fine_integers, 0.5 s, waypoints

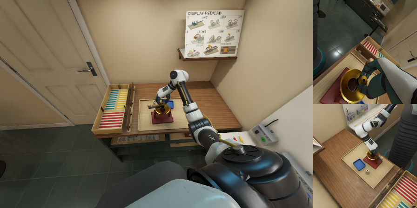R 498 -282 1006, 0 0 -100, 24 97 0, 21, tips 14 29 124, 24 64 125, 6 64 125, -10 42 57, -22 42 51. Camera 65 -37 1551, 61 -27 -74, -41 -91 0
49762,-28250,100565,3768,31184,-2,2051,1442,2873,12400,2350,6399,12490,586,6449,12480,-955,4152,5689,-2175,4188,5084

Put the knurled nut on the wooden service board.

49815,-28229,100887,3525,31210,28,597,1542,4772,11807,2254,5554,12267,575,5572,12138,-1056,4239,5598,-2149,4193,5059
